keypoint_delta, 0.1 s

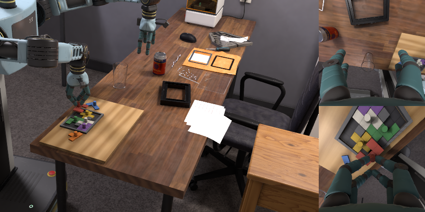R -260 842 1413, -1 100 0, -91 -1 -41, 8, tips 18 -10 130, 19 14 130, -19 6 130, -19 -6 130. L 5 669 1643, 0 100 0, -17 0 -99, 112, tips 19 66 131, 19 -66 131, -19 -66 131, -19 66 131. Base. Camera 1659, 5 51 86, 100 -9 0

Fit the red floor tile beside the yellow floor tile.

R500513499493500498506500505t500508497i500487495m500489495r500511495 L500500500 B500500500
